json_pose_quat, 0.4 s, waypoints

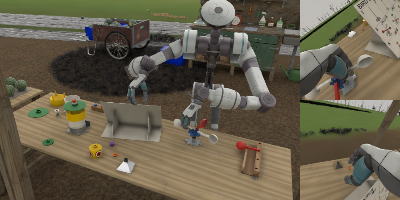R 746 -421 342, 26 27 -93, 70 -71 -1, 50, tips 21 23 153, 30 93 154, 6 93 154. L 587 -132 109, 2 -7 -100, -90 43 -5, 6, tips 21 -46 153, 28 -72 155, 6 -73 153. Base. Camera 2161 -45 1085, -87 -19 -45, -22 98 1
{"right": {"position": [0.746, -0.421, 0.342], "rotation": [0.075, -0.909, -0.371, -0.174], "gripper": 0.050, "thumb": [0.021, 0.023, 0.153], "index": [0.030, 0.093, 0.154], "middle": [0.006, 0.093, 0.154]}, "left": {"position": [0.587, -0.132, 0.109], "rotation": [0.011, 0.531, -0.846, 0.037], "gripper": 0.006, "thumb": [0.021, -0.046, 0.153], "index": [0.028, -0.072, 0.155], "middle": [0.006, -0.073, 0.153]}, "base": [0.000, 0.000, 0.000]}

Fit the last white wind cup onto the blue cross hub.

{"right": {"position": [0.746, -0.421, 0.341], "middle": [0.006, 0.094, 0.154]}, "left": {"position": [0.570, -0.118, 0.108], "rotation": [0.021, 0.391, -0.919, 0.036], "gripper": 0.000, "thumb": [0.024, -0.074, 0.142], "index": [0.029, -0.053, 0.147], "middle": [0.006, -0.064, 0.150]}}
